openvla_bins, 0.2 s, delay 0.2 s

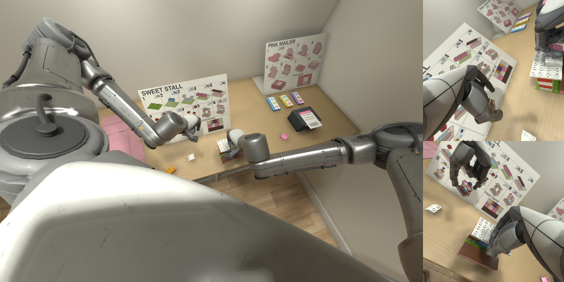R 93 28 680, 0 48 88, -25 -85 47, 0, tips 18 43 122, 20 56 123, 7 47 74, -11 44 65. L -80 -35 702, 0 49 87, -39 81 -45, 30, tips 13 -19 134, 16 -83 136, 7 -47 80, -11 -44 71. Base. Head 24 61. Camera 722, 0 -48 -88

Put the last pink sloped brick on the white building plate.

128 126 124 128 128 128 0 128 128 128 128 128 128 128 128 128 128 128 128 128 128 128 128 128 128 74 128 128 128 128 128 128 128 128 128 128 128 128 128 128 128 128 128
